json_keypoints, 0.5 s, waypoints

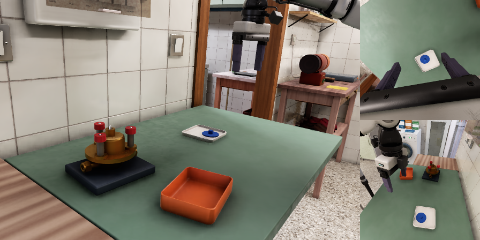R 621 -166 1107, 0 0 -100, 27 96 0, 92. Base. Camera 322 626 1183, 53 -80 -29, -83 -56 5
{"arm": {"points": [620.7, -166.2, 1226.8, 605.7, -220.3, 1106.9, 635.6, -112.6, 1106.7]}, "base": [0.0, 0.0, 0.000]}

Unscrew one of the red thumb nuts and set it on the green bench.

{"arm": {"points": [674.7, -53.6, 1206.9, 649.3, -64.7, 1086.9, 700.4, -42.2, 1086.9]}}
